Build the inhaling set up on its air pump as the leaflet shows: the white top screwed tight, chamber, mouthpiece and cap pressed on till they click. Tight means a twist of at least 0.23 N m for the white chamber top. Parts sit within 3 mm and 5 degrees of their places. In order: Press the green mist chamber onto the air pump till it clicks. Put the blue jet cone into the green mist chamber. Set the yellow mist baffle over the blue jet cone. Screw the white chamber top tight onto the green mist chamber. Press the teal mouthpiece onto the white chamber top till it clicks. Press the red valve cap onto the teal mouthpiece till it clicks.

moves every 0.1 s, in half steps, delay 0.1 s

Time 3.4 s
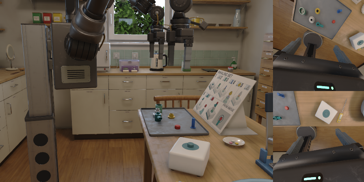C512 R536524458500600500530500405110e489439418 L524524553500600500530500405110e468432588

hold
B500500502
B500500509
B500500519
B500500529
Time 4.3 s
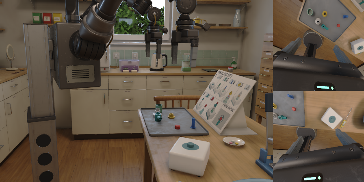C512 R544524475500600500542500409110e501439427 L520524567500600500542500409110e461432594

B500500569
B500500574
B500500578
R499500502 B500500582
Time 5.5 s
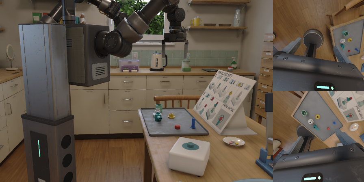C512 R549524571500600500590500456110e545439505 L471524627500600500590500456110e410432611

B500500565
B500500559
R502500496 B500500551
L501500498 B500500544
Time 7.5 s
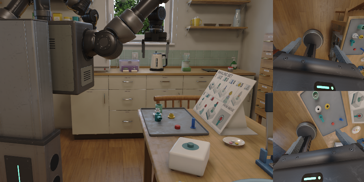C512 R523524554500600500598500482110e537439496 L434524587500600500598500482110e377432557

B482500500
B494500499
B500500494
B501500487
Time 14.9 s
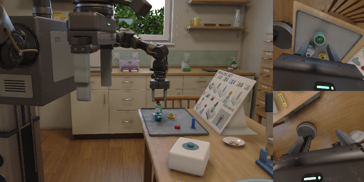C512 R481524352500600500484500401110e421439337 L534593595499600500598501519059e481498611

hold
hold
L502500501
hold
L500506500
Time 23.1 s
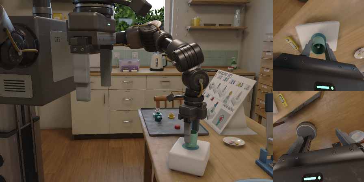C512 R481524352500600500484500401110e421439337 L549587444500600500569500573041e516497492

L499518502
L500524500
L500526500
L500526500
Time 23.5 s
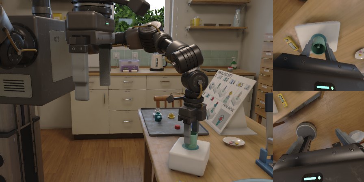C512 R481524352500600500484500401110e421439337 L548588444501600500569500573041e516498492

L500528500
hold
hold
L499516502
L499506502
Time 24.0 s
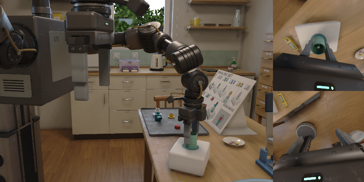C512 R481524352500600500484500401110e421439337 L549588444501600500569500573041e516498492

L499500502
L499496502
hold
hold
L500498500500500500500
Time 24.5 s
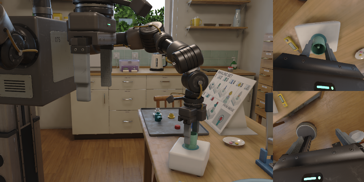C512 R481524352500600500484500401110e421439337 L549588444501600500569500573041e516498493

hold
hold
hold
L500500500
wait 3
L500500500500500500518
hold
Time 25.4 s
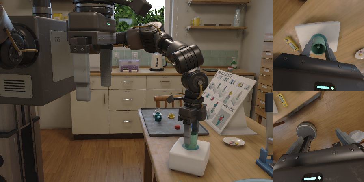C512 R481524352500600500484500401110e421439337 L549588444501600500569500573041e516498493

hold
hold
hold
L499492502
L499480502
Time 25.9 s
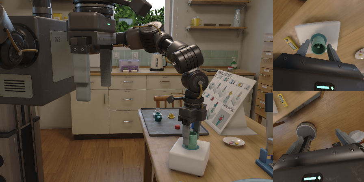C512 R481524352500600500484500401110e421439337 L549588444501600500569500573059e516498493

L500470500
L500464500
L501462507502498501500
L503462517502496501474
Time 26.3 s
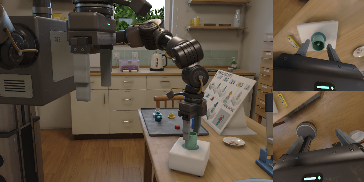C512 R481524352500600500484500401110e421439337 L549583444501600500569500573059e516494493

L509470536500494500500
L516480554500492500500
L522488578499488502500
L527494596499484502500
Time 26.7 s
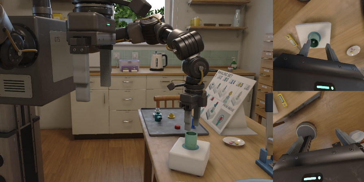C512 R481524352500600500484500401110e421439337 L550577450501600500566499575043e518489500

L530498611500480500500
L532500621500480500500
L533500628500478500500
L533500628500478500500
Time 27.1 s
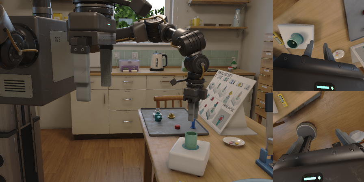C512 R481524352500600500484500401110e421439337 L556576471501600500556500583033e522488519

L533504628502478501500
L535510629502480501500
L534524626500480500500
L534538626500478500500
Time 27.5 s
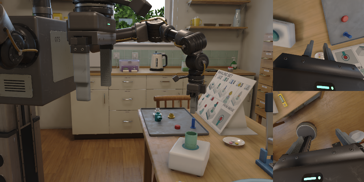C512 R481524352500600500484500401110e421439337 L563577497500600500542500591033e523489539

L532548621500478500500e494528562
L530552606500482500500
L524552588500486500500
L518546567500490500500
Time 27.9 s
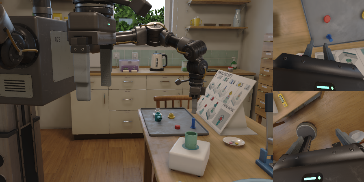C512 R481524352500600500484500401110e421439337 L570586521500600500529500596033e522494553

L513532546501492498500
L507518526
L503508513
hold
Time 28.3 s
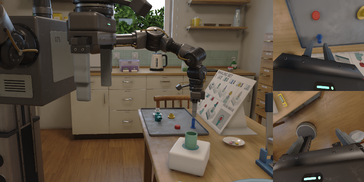C512 R481524352500600500484500401110e421439337 L573593532500600500523500597033e521499557

L500500500
hold
hold
L500506500
L498514499
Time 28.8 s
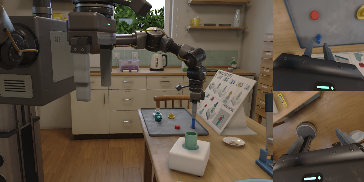C512 R481524352500600500484500401110e421439337 L573594532500600500523500597033e521500557

L498520499
L498522499
L498522499
L498522499
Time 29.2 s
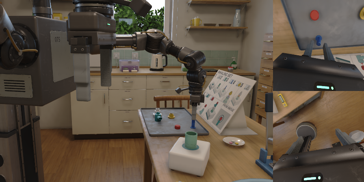C512 R481524352500600500484500401110e421439337 L572598532500600500523500597033e522502556

L498514499
L500508500
L500504500
hold
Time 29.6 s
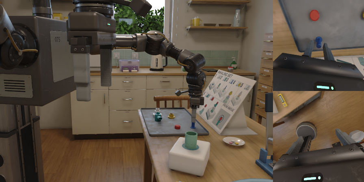C512 R481524352500600500484500401110e421439337 L572600532500600500523500597033e522504556

hold
L500498500500498500467
hold
hold
hold
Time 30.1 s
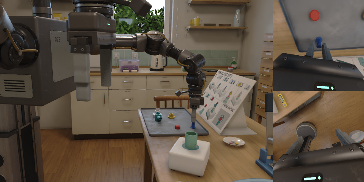C512 R481524352500600500484500401110e421439337 L572601532500600500523500597017e522504556

hold
hold
L500490500
L500478500
L499460502
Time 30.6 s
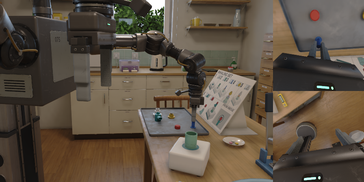C512 R481524352500600500484500401110e421439337 L572599532500600500523500597014e522504556

L498444499
L497426492
L494412481
L489406463499498502500
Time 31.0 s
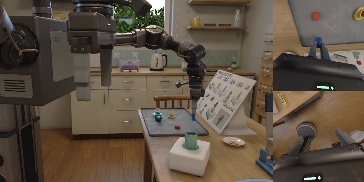C512 R481524352500600500484500401110e421439337 L572587531501600500523500597014e521497558

L484408446499496502500
L480416423502496501500e498440459
L476428408502494501500e499438444
L471446392499494502500e501450434
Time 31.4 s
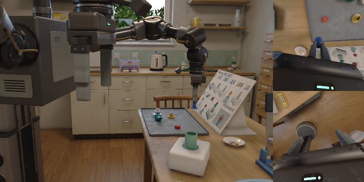C512 R481524352500600500484500401110e421439337 L569570519500600500520500598014e520485554

L469460382499492502500e500462427
L468478379500492500500e502474419
L467488377500492500500e502486414
L466496379500492500500e502500414
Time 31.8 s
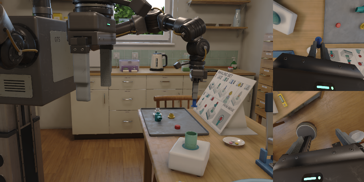C512 R481524352500600500484500401110e421439337 L563562496500600500515500599014e520477539

L467500377500492500500e499506408
L467500377500492500500e490498402
L466500379497492501500e484492396
L470500385498492499500e481500402
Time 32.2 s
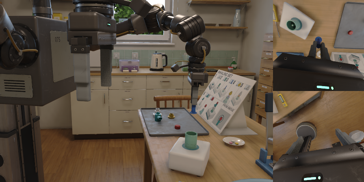C512 R481524352500600500484500401110e421439337 L556562470500600501509500600014e520477520

L471502396498494499500
L475508410500494500500
L480516428500496500500
L487522449
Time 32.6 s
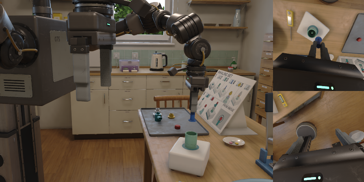C512 R481524352500600500484500401110e421439337 L550563450500600500504500600014e515478501

L492524467498498499500
L495526482
L497524492
L499518497500500500500
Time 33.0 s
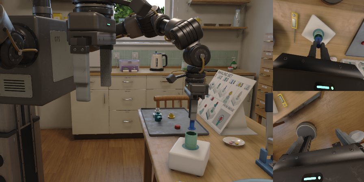C512 R481524352500600500484500401110e421439337 L548568444500600500503500600014e514482494

L500510500
hold
hold
L501500503
hold
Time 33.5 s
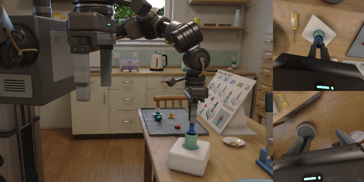C512 R481524352500600500484500401110e421439337 L548570443500600500503500600014e514484493

hold
L500506500
L501512503
L501514503
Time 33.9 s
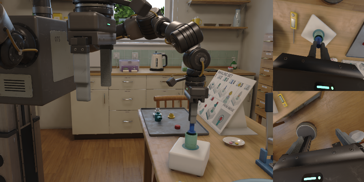C512 R481524352500600500484500401110e421439337 L549570444500600500503500600014e514485493

L501512503
L500512500
L498514499
L498512499
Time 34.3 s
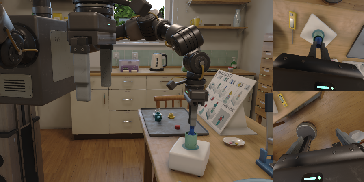C512 R481524352500600500484500401110e421439337 L549573444500600500503500600014e515486494

hold
L502502501
hold
hold
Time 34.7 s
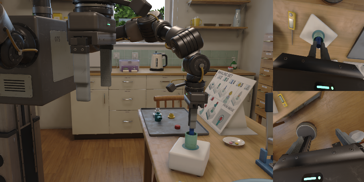C512 R481524352500600500484500401110e421439337 L549575444500600500503500600014e515487493

L500506500
L500514500
L500520500
L500522500
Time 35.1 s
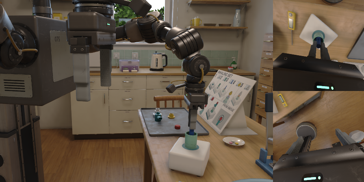C512 R481524352500600500484500401110e421439337 L549576444500600500503500600014e515488493

L499518502
L501512503500500500519
hold
L502502501
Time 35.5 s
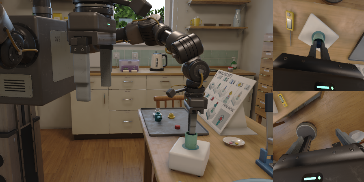C512 R481524352500600500484500401110e421439337 L549580444500600500503500600014e515491493

hold
L498498499
L498492499
L499484502
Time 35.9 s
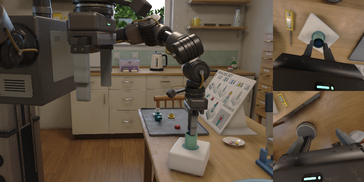C512 R481524352500600500484500401110e421439337 L549580444500600500503500600033e515491493

L499478506
L500474513500498500500
L500474527500494500500
L500476545500492500509
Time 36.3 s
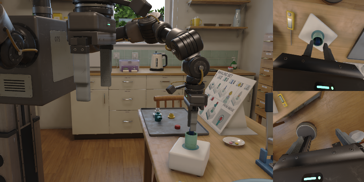C512 R481524352500600500484500401110e421439337 L549576445500600500502500600033e515488495

L501480570500488500500
L501488589500484500500
L502496608500480500500
L503500622500478500500e517488620
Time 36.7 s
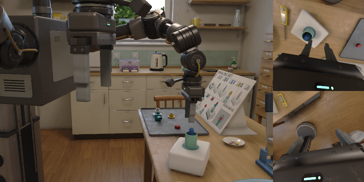C512 R481524352500600500484500401110e421439337 L549572457500600500494500600042e519484509

L502500628499476502500e509488622
L501498630499476502500
L502498632502476501500
L501500634502476501500
